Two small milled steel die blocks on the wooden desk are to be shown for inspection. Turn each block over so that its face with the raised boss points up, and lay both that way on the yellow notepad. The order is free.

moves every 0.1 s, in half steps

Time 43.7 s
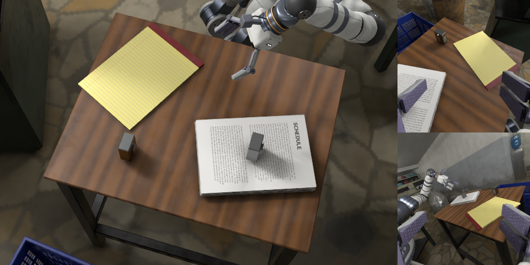C564 R449783554546507412417537459120e459764660 L524789446433573489477494597120e615788465

hold
L489504488
L471512472499504502500
L449522448497508503500
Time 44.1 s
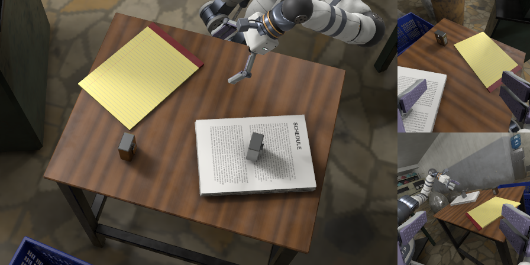C564 R449783554546507412417537459120e459764660 L521790443432573490479494598120e614788464

L433530427498514506497
L423538414497518507500
L419542409495520509477
L419546409492518509500
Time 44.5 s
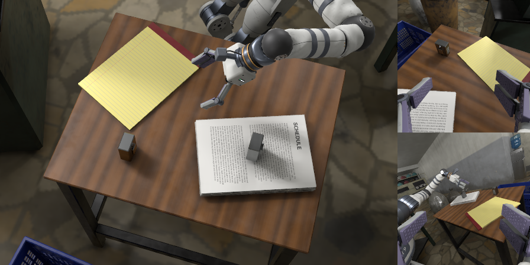C564 R449783554546507412417537460120e459764661 L506797427429570498492494599097e605783458

L421548410491518511480
L421554413493518512500
L420560414494518511500
L419566422494518511500
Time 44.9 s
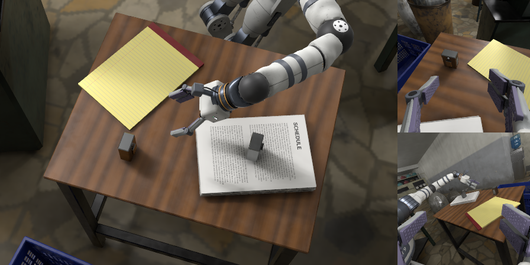C564 R449783554546507412416537460120e459764661 L491808412425565507506496600087e589778451

L420572430494518511500
L427570444494514511500
L440560459495508506500
L462540477
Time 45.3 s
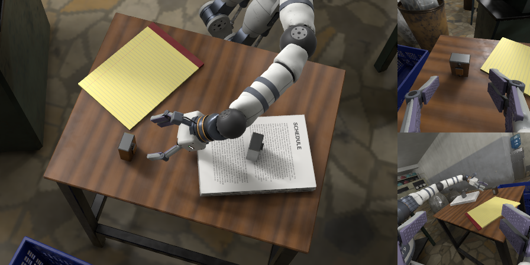C564 R449783554546507412417537460120e459764661 L479820402422562513516499599087e567779448

L482520488
hold
hold
hold
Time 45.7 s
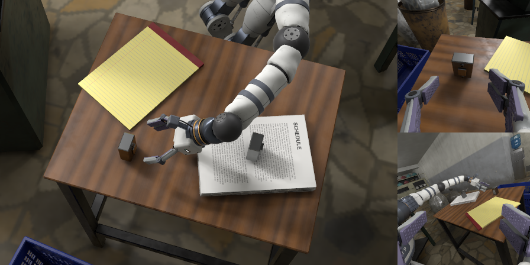C564 R449783554546507412417537460120e459764660 L477821401422562512515500599087e563781448

L484512500500502500500
L470524502499504502500
L453534503499506502500
L452536505498504499481
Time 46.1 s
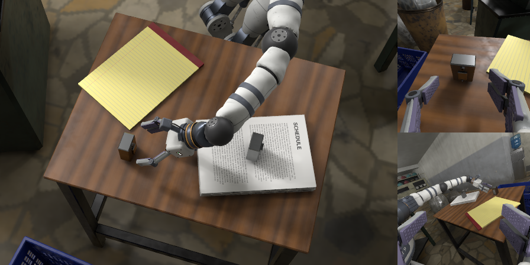C564 R449783554546507412417537460120e459764660 L472825402422561514518500598087e556783449

L454534506500502500500
L462530505500500500473
L473522504
L483512502
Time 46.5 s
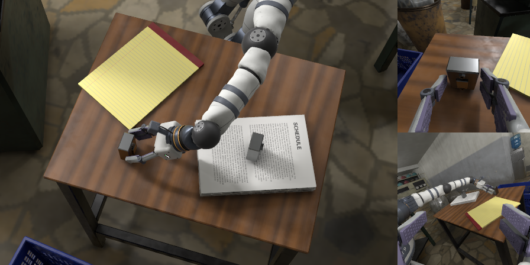C564 R449783554546507412417537460120e459764660 L465831403422561515518500598060e545787452

hold
L498502499
hold
L500502500500500500460
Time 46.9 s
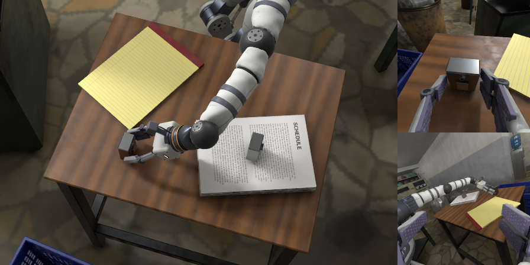C564 R449783554546507412417537459120e459764660 L465831403422561514518500598060e543788453

L500500500500500500460
L500500500500500500460
hold
L500500500500500500460
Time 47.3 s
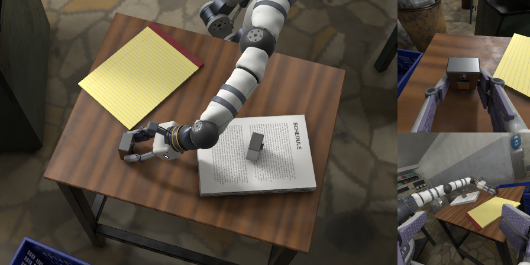C564 R449783554546507412417537459120e459764660 L465831403422561514518500598050e543788453

L499500502500502500490
L499500502500500500490
L499500502502500501490
hold
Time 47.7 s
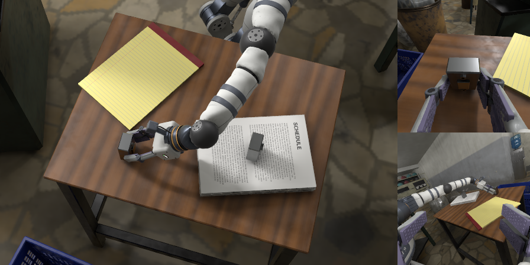C564 R449783554546507412417537459120e459764660 L465831403422561514518501598050e543787453

hold
hold
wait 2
L500488503
L499476507
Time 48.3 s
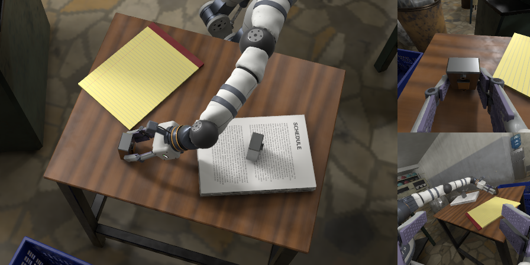C564 R449783554546507412417538459120e459765660 L465831403423562514518500598050e543787453

L497456516503500500500
L496440527503498500500
L497436552508494496500e573462480
L495444573513490493500e581464486
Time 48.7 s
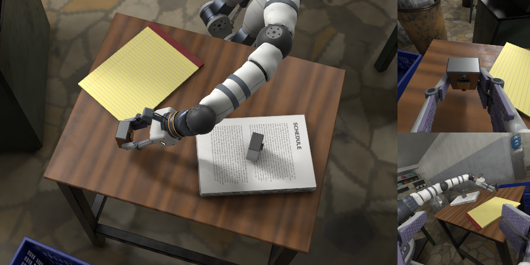C564 R449783554546507412417537459120e459764660 L464822409425564514515497599050e553781450

L493460585520486491500e562466491
L492476586524484489500e538474495
L492488571524480486500e521476499
L494492552528476484500
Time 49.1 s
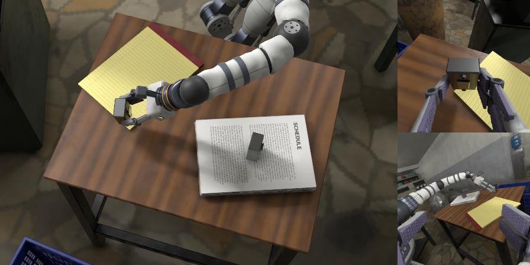C564 R449783554546507412417537459120e459764660 L462818424429569513502483598050e562775449

L497494529548456485500
L500496513569434484500
L500496503584416483500
L502494501585414484500
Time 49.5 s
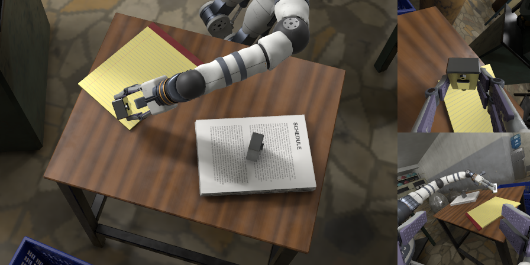C564 R449783554546507412417537459120e459764660 L462818426431571515459445573050e561772449

L502496501587412485500
L503496500587414485500
L503496500586414483500
L501494498586412483500
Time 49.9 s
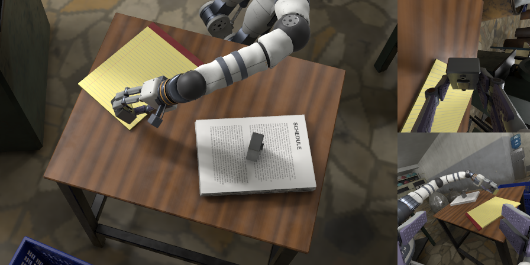C564 R449783554546507412417537459120e459764660 L462818426431570515429430502050e561770449

L500496500586412483500
L502496501586412483500
L502496501586414483500
L500494503581418483500
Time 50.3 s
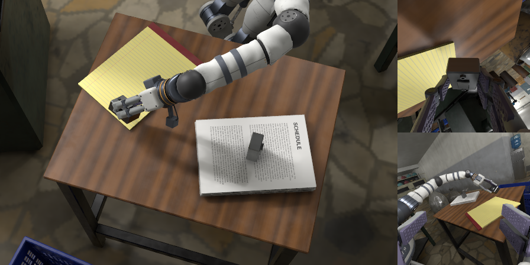C564 R449783554546507412417537459120e459764660 L462818426430570515443458429050e561767450

L499496517562436484500
L497498536542456483500
L494504565527470483500
L490510582521476484500e492466509
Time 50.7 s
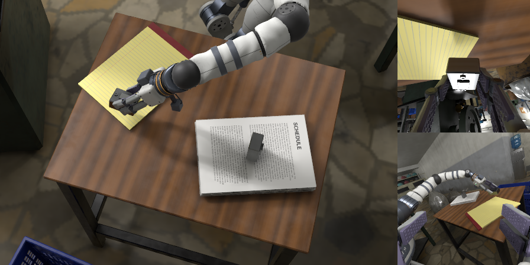C564 R449783554546507412417537459120e459764660 L461819434434574514465486407050e560763451

L489522599519478482500e486466511
L489528599517480485500
L491532581513486490500
L497528552509492495500
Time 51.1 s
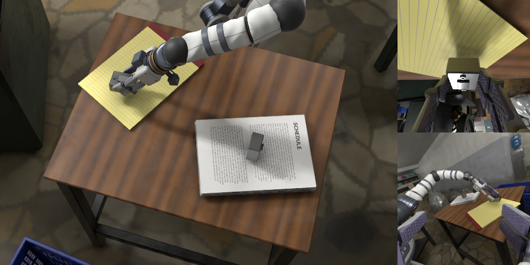C564 R449783554546507412417537459120e459764660 L458825451439578514475498403050e556756453

L501518524
hold
L502496501
hold
hold
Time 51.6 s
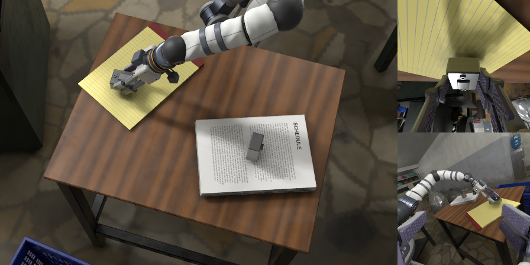C564 R449783554546507412417537459120e459764660 L458827453440579514476500403050e555756454

L502506501500498500500
L502516501
L502522501
L500516500502500501500
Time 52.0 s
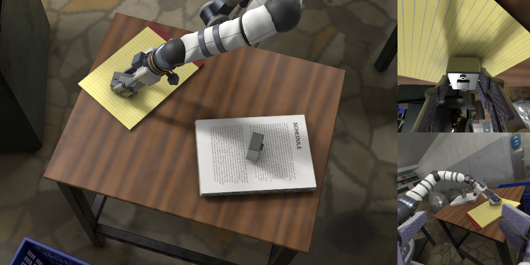C564 R449783554546507412417537460120e459764660 L458830453440579514477500403050e554757454

L502508501
L500506500500500500528
L502506501
L500506500500500500500
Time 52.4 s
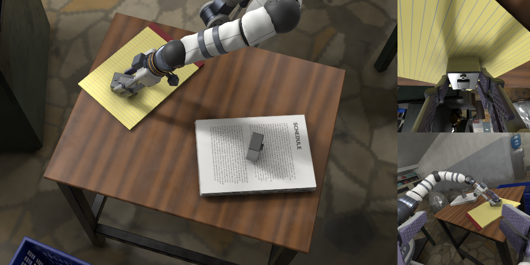C564 R449783554546507412417537459120e459764660 L458831453440579514477500403056e554758453

hold
L501502498
hold
hold
hold
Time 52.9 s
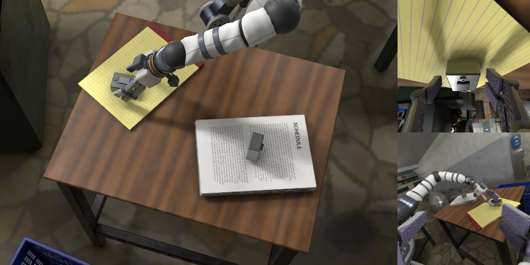C564 R449783554546507412417537459120e459764660 L458832453440579515477500403078e554758453

L507488498
L517474495
L531460487
L545454480
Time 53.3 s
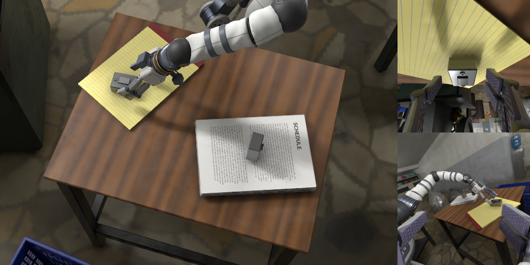C564 R449783554546507412417537459120e459764660 L462827451440579514477500403078e557757453

L564448469
L581448460500502497500
L593450452e597534491
L598458449499504494500e597560491
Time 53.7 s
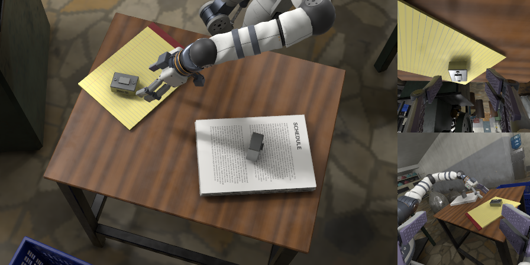C564 R449783554546507412417537459120e459764660 L477817444440579514476500403078e573758452

L601464443499504494500e586576493
L602468441501504493500e571574498
L603474440501504493500e560568502
L606478439498504493505e551556508
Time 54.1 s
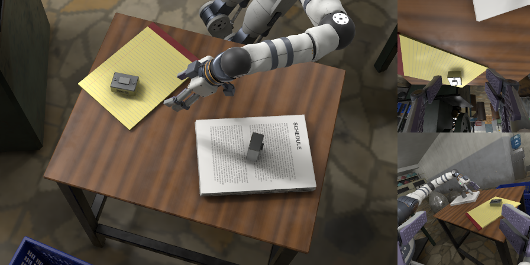C564 R449783554546507412417537459120e459765660 L496811433443581515474500403078e589772452

L607480438498504493500e542542511
L604482438499504494506
L604486438501504493500
L606488436
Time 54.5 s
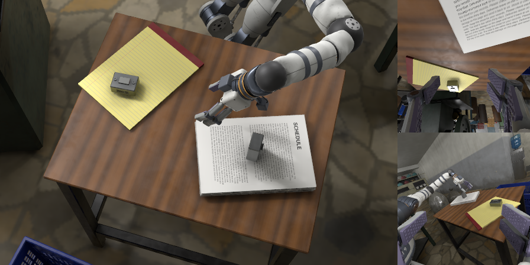C564 R449783554546507412417537459120e459765660 L516808421445582516472500404084e596779454

L606492436498504493500
L604496438498504493500
L606500436498504493500
L606504436499504492503
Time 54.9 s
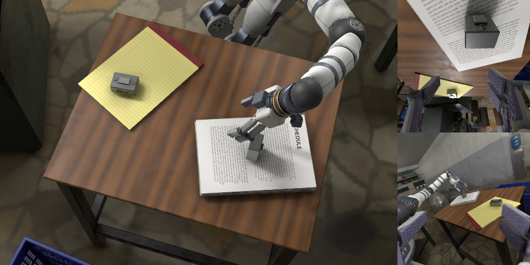C564 R449783554546507412417537459120e459765661 L536807409448584517469500405084e598781455

L604510438498504490500
L599516439496504492500
L583522449496504492500
L563524461
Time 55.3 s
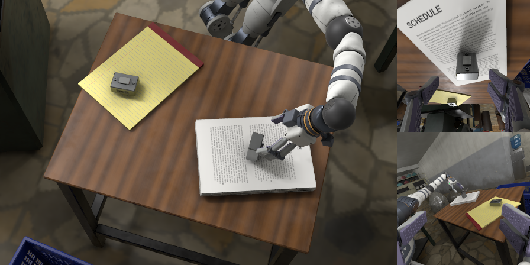C564 R449783554546507412417537459120e459765661 L553810399451586517467500406087e595777453

L533516478
L513508490
hold
hold
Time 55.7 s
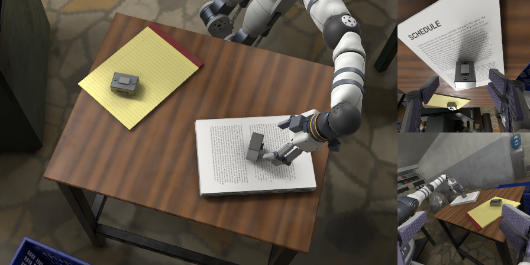C564 R449783554546507412417537459120e459765660 L556811397453586517467500406087e593775453

hold
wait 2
L490516502500496500500
L479532506500494500500
L472544509500492500500
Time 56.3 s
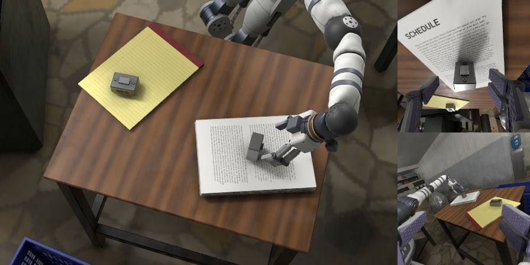C564 R449783554546507412417537459120e459765660 L554814397453587516468500405087e595778453

L470548509500492500481
L472546509
L478540508500498500473
L485526506
